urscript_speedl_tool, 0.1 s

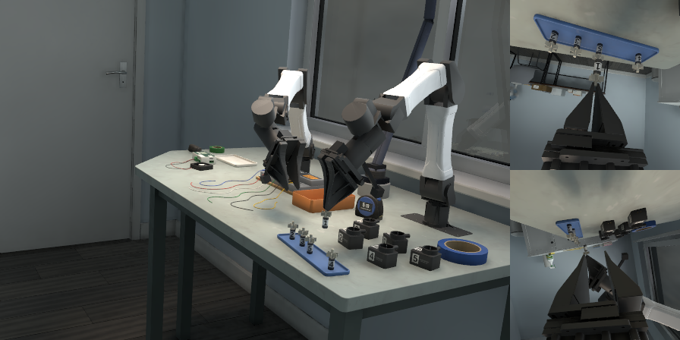R 117 363 1486, 48 50 -72, 84 -1 55, 32. L 188 354 1286, -64 71 -29, 41 0 -91, 5. Camera 466, 1 22 98, 100 -7 0

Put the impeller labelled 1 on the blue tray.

speedl(in_tool([0.000, 0.000, 0.000, 0.00, 0.00, 0.00]), a=5) # right
rq_move(147) # right
speedl(in_tool([-0.066, 0.146, 0.107, -0.07, -0.04, -0.05]), a=5) # left
rq_move(250) # left
